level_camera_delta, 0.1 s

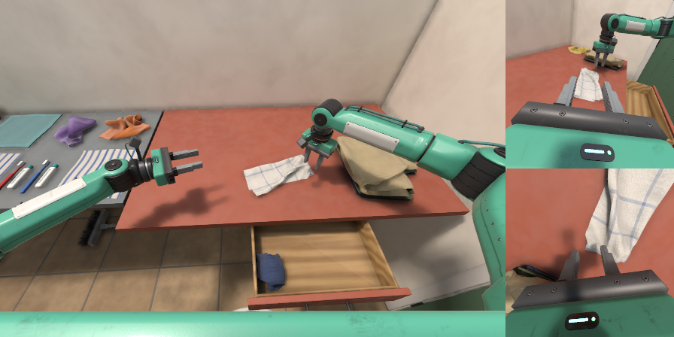R 221 549 519, 0 100 0, -74 0 68, 38. L -172 442 434, 92 8 39, 39 0 -92, 46. Base. Head 0 48. Camera 1444, 0 75 67, 100 0 0

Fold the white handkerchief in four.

R500502500500499499500 L500500500 B500500500 E500500
